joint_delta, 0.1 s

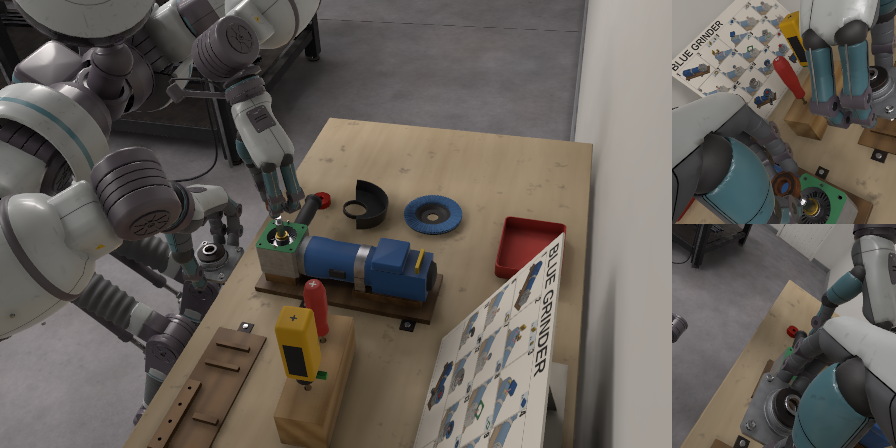R joints 8 93 49 122 132 -80 -48, 498 -347 178, 1 2 -100, 8 100 2, 67, tips 21 14 153, 33 102 155, 10 102 155. L joints 152 19 -91 121 80 -67 69, 547 -198 177, 0 0 -100, -77 64 0, 23, tips 22 -37 153, 35 -80 154, 8 -81 154. Torso joints 274. Base. Camera 908 -952 817, -25 72 -65, 96 25 -9

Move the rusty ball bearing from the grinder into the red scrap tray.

R500501500500500500500485t503543490i498478497m499476494 L497503497496497500497485t504458481i496521492m499521491 B500500500
